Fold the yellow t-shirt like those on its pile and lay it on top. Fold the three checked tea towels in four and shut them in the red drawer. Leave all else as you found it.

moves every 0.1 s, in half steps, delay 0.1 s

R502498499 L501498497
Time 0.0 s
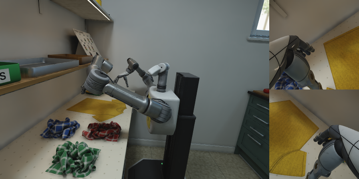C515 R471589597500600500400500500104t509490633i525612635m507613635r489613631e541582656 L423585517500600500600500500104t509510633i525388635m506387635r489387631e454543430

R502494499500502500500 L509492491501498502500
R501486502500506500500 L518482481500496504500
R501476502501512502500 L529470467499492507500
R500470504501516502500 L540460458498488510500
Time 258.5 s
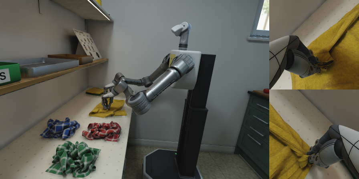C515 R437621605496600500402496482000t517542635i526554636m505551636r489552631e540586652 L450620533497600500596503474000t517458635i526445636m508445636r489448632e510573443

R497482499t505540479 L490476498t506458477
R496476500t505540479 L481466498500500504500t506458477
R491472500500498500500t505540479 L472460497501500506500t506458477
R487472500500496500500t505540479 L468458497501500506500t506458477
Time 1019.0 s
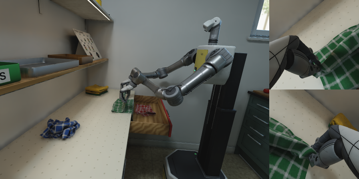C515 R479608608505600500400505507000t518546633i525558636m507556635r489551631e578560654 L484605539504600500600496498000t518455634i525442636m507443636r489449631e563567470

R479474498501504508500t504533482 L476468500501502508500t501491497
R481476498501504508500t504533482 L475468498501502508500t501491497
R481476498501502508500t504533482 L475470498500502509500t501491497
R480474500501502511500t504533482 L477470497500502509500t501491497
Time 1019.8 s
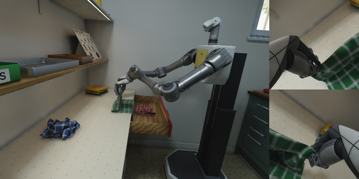C515 R469597608492600501401492511000t518546633i525558636m507556635r489551631e574558652 L472592539492600500600508496000t518455634i525442636m507443636r489449631e558561471

R480472500501500508500t504533482 L475470498500500509500t501491497
R480472500501500508500t504533482 L475470498501500508500t501491497
R481472498500500509500t504533482 L473470499501500508500t501491497e485478507
R481472498500500509500t504533482 L473470499500500509500t501491497e485478507
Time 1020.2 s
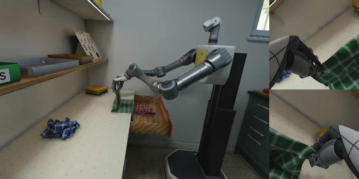C515 R464592608486599502402486511000t518546633i525558636m507556635r489551631e572556651 L466586539487599501599513496000t518455634i525442636m507443636r489449631e556558472

R481472498501500508500t504533482 L473472499500500509500t501491497e486480508
R481472498501500508500t504533482 L473474499501500508500t501491497
R481472498501500508500t504533482 L473472499501500508500t501491497
R482474499500500509500t504533482 L474474496500500509500t501491497
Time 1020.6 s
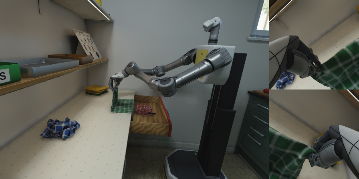C515 R459586608480598502403480510000t518546633i525558636m507556635r489551631e570554650 L459580539481598501598519496000t518455634i525442636m507443636r489449631e553553473

R479476498501500511500t504533482 L473474499501500511500t501491497
R479476498502500510500t504533482 L473476499502500510500t501491497
R479476498501500508500t504533482e484486490 L471476500501500508500t501491497
R481478498501500508500t504533482 L471476498500500509500t501491497
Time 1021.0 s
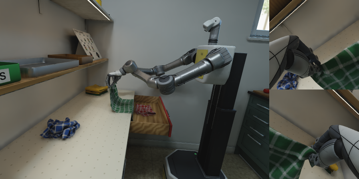C515 R454581608474597503404474510000t518546633i525557636m507556635r489551631e568553648 L452575539475597501597526496000t518455634i525442636m507443636r489449631e551550475

R479478498500500509500t504533482 L471476498501500511500t501491497
R479478498501500511500t504533482 L470478496501500511500t501491497
R479478498502500510500t504533482 L470476496500500509500t501491497
R479480497501500508500t504533482 L470476496501500508500t501491497
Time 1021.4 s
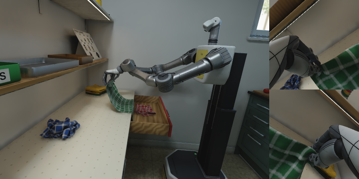C515 R449577608468595503406468510000t518546633i525557636m507556635r489551631e566551646 L445571539468595501595532496000t518455634i525442636m507443636r489449631e549547477

R478478495500500509500t504533482 L470478496501500508500t501491497
R479480497500500509500t504533482 L470478496500500509500t501491497
R477480497501500508500t504533482 L469478499500500509500t501491497
R477480497501500508500t504533482 L471480498501500508500t501491497
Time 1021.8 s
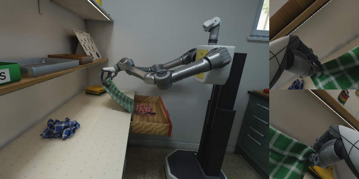C515 R443573607463593504408462510000t518546633i525557636m507556635r489551631e564550644 L437566539463593501593537496000t518455634i525443636m507443636r489449631e547544481

R479482497501500506500t504533482 L472480497501500506500t501491497
R481484498501500506500t504533482 L476482496501500506500t501491497
R486486498t504533482 L481486498t501491497
R492490497t504533482 L488490499502500504500t501491497
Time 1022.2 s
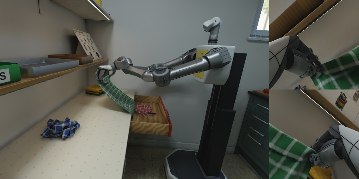C515 R438569607459591504410458510000t518546633i525557636m507556635r489551631e561548641 L430563539459591502591541496000t518455634i525443636m507444636r489449631e545540484

R497494497t504533482 Lt501491497
Rt504533482 L501496497t501491497
R504496498501500502500t504533482 Lt501491497
R504496498t504533482 Lt501491497
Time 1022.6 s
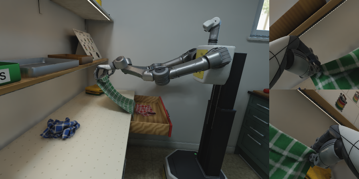C515 R436569607458591504410458510000t518546633i525557636m507556635r489551631e560547639 L428562539458591502591542496000t518455634i525443636m507444636r489449631e545539486

Rt504533482 Lt501491497
Rt504533482 Lt501491497
Rt504533482 Lt501491497
Rt504533482 Lt501491497
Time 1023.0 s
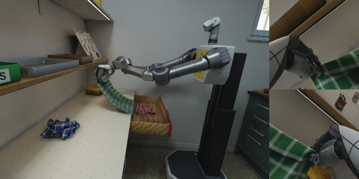C515 R436569607457590505410457509000t518546633i525557636m507556635r489551631e561547639 L428562539458591502591542496000t518455634i525443636m507444636r489449631e545539486

Rt504533482 Lt501491497
Rt504533482 Lt501491497
Rt504533482 Lt501491497
Rt504533482 Lt501491497
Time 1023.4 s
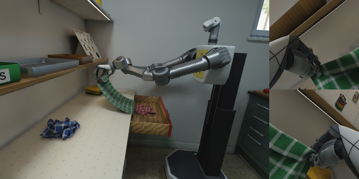C515 R436569607457590505410457509000t518546633i525557636m507556635r489551631e561547639 L428562539458591502591542496000t518455634i525443636m507444636r489449631e545539486

R504504498499500498500t504533482 L505504498499500498500t501491497
R503514497t504533482 L507512497t501491497
R503524497500500496500t504533482 L509522496500500496500t501491497e500500504
R504532494499500494500t504533482 L511528495499500494500t501491497
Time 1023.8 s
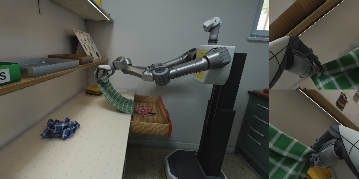C515 R436570607458591504410458510000t518546633i525557636m507556635r489551631e561548639 L428563538459591502591541496000t518455634i525443636m507444636r489449631e545540486

R506534495499502492500t504533482 L515530493499500492500t501491497
R507534497500502491500t504533482e493498485 L520530495500500491500t501491497
R509528496500500491500t504533482 L522522495500500491500t501491497
R509518496499500492500t504533482 L524516494499500492500t501491497
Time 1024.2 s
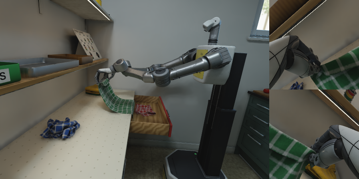C515 R437578606464593504407464511000t518546633i525557636m507556635r489551631e560549637 L431570538464593502593536496000t518455634i525443636m507443636r489449631e546542484

R514510496499500492500t504533482 L527510497499500492500t501491497
R518504496499500492500t504533482 L530506497500500491500t501491497
R523500498498500490500t504533482 L532500498500500491500t501491497
R528500498499500489500t504533482 L536500497499500489500t501491497
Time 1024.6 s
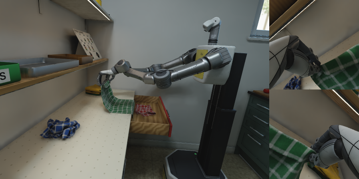C515 R439582605470595503405470511000t518546633i525557636m507556635r489551631e560549637 L436573537470595501595530496000t518455634i525443636m507443636r489449631e547544482

R532500498500500491500t504533482 L540502497499500489500t501491497
R536500497500500491500t504533482 L543500498499500492500t501491497
R537500499498500490500t504533482 L543498498499500492500t501491497
R537500499498500490500t504533482 L540500497499500489500t501491497e501500488
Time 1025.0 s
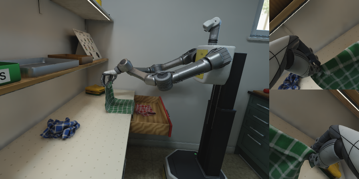C515 R446582605476597503403476511000t518546633i525557636m507556635r489551631e562549640 L445574537476597501597524496000t518455634i525442636m507443636r489449631e549546478

R532502498500500491500t504533482 L537502499499500489500t501491497e501498488
R530502497500500491500t504533482 L535502499500500491500t501491497
R528506498499500492500t504533482 L532506498500500491500t501491497
R526508499499500494500t504533482 L531510497499500492500t501491497
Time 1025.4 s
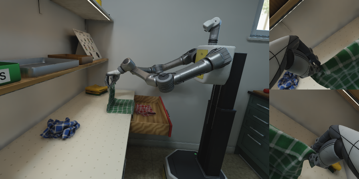C515 R453583605483598502402482511000t518546633i525557636m507556635r489551631e564550644 L453575537482598501598518496000t518455634i525442636m507443636r489449631e550548474

R523510498499500494500t504533482 L531516497499500494500t501491497
R523514498499500494500t504533482 L530518497499500494500t501491497
R523516498499500494500t504533482 L528520498499500494500t501491497
R524518500499500492500t504533482 L529524500499500494500t501491497
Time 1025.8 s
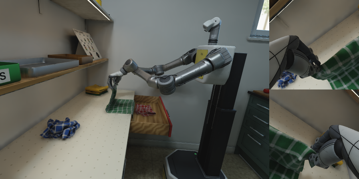C515 R457586605487599501402487511000t518546633i525557636m507556635r489551631e566552646 L459578536486599500599514496000t518455634i525442636m507443636r489449631e552551472

R523520498499500492500t504533482e503500503 L528526498501500493500t501491497
R523520498499500494500t504533482 L528526498501500493500t501491497
R522520499499500494500t504533482 L528528498499500492500t501491497
R522522499499500494500t504533482 L527528501499500492500t501491497
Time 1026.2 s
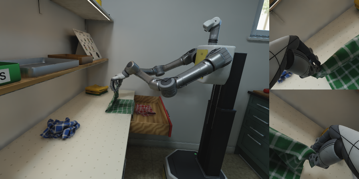C515 R463591605492600501401492512000t518546633i525557636m507556635r489551631e568553647 L465584536492600500600508496000t518455634i525442636m507443636r489449631e554554471

R522520499499500494500t504533482 L526528499499500494500t501491497
R523520498499500494500t504533482 L528528498499500494500t501491497
R525520497499498494500t504533482 L528524498499500494500t501491497
R524518500500498491500t504533482 L528522498501500493500t501491497
